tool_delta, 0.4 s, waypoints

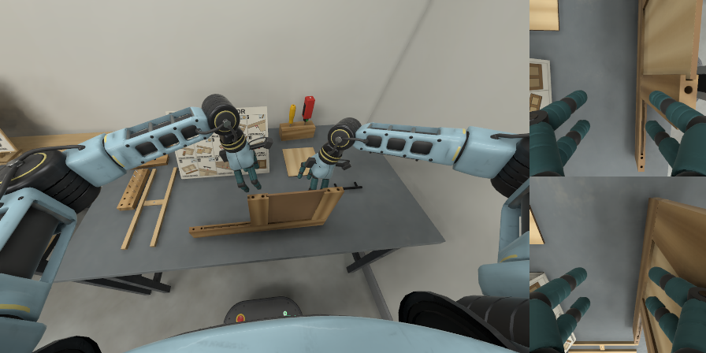R 148 494 358, -24 97 -2, 10 0 -99, 64, tips 19 -40 131, 19 40 131, -19 40 131, -19 -40 131. L -41 423 339, 24 97 2, 10 0 -100, 64, tips 19 40 131, 19 -40 131, -19 -40 131, -19 40 131. Base. Camera 664, 0 78 63, 100 0 0

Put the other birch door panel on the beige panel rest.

R499500500500500500501t500500500i500500500m500500500r500500500 L499500500500500500501t500500500i500500500m500499500r500500500 B540477499
